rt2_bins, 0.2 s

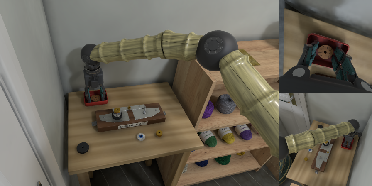R 940 16 844, 0 -1 -100, -28 -96 0, 52. Base. Camera 242 250 1512, 62 -43 -66, -52 -85 7

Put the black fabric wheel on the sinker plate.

0 128 128 129 128 128 128 135 128 128 128
